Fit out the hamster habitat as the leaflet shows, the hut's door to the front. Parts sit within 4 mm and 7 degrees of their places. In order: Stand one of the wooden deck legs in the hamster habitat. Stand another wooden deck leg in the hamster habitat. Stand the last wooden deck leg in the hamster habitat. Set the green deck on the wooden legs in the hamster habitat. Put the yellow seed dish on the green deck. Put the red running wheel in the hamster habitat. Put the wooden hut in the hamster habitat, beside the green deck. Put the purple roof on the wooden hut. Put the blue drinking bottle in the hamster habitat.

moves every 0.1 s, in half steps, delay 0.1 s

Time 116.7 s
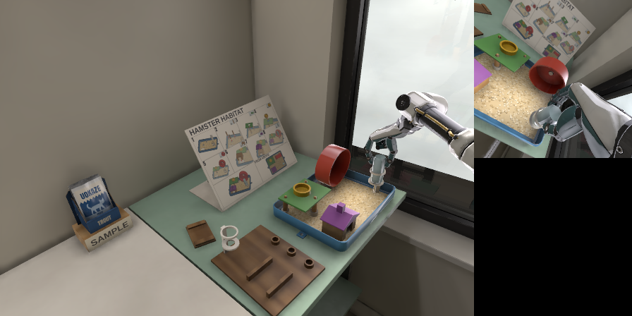C530 R604637471501600496430504571032t515521625i523568625m507568625r490543556l478542551e623590377

R500494496t500498500i500502500m500502500
R500490496t500496500i499504500m500504500
R500476496t500491500i500513500m500512500r500499502l500499501
R500458496t500492500i500511500r500500504l501497503
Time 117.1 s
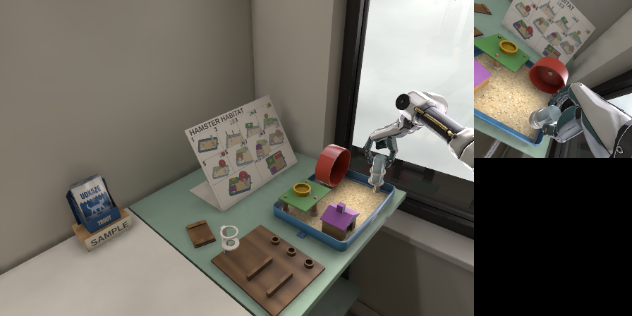C530 R604636471501600496430504571042t515517624i523573626m507573625r490543556l478542551e623590377

R500434496t500497500i500507500m500507500r500499503l500499504
R500416496i500501500r500498506l500499503
R500404496l501499505
R499406494r500500503
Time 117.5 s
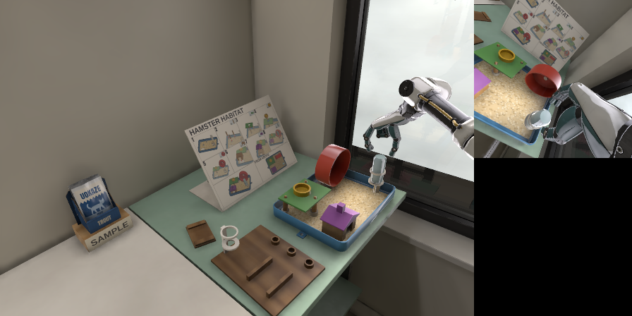C530 R604623471501600496430504571052t515513624i523580626m507580625r490540563l478539556e625586378

R499416494r500500502l501500504
R500432496r500500502l500500502
R500458496
hold
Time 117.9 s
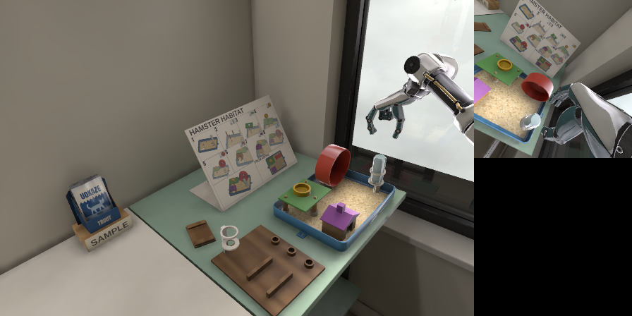C530 R604610471501600496430504571052t515513624i523580626m507580625r490541565l479539559e623581380

Rr500500501
hold
hold
hold
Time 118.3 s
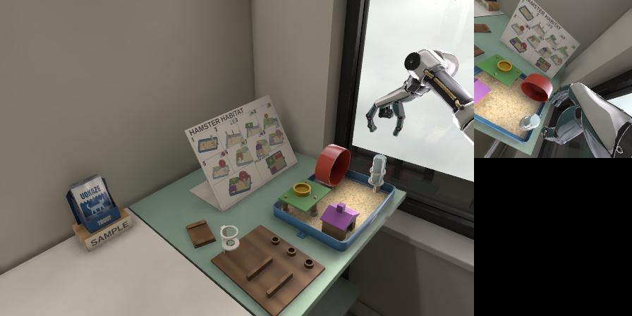C530 R604610471501600496430504571052t515513624i523580626m507580625r490540566l479539560e623581380

hold
R499496494
hold
hold
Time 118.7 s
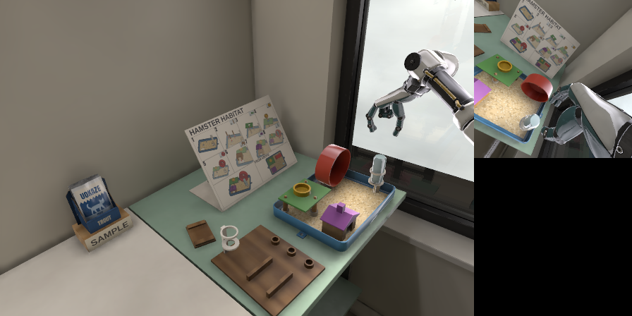C530 R604610471501600496429504571052t515513624i523580626m507580625r490540566l479539560e623581380

done
